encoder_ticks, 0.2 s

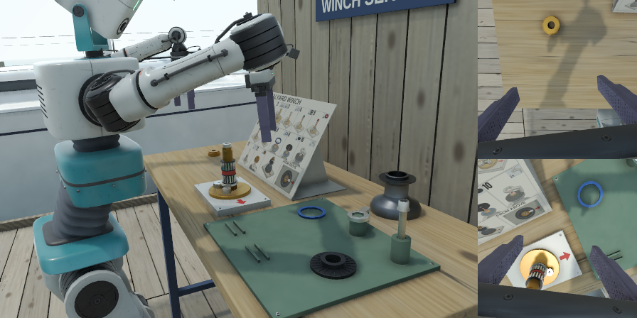R joints 116 44 -99 104 -74 93 -78, 451 -197 204, 8 -2 -100, -67 -74 -4, 110. L joints 109 64 -89 93 -80 108 -149, 450 379 219, 0 0 -100, 0 -100 0, 128. Torso joints 366. Base. Camera -129 -1034 429, 48 83 -28, 86 -51 -5
3369,2543,921,3237,1203,3108,1161,110,3289,2773,1040,3109,1137,3275,356,128,366,0,0,2048

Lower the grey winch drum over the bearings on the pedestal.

3364,2578,895,3187,1151,3096,1032,110,3291,2772,1041,3107,1138,3278,356,128,364,0,0,2048
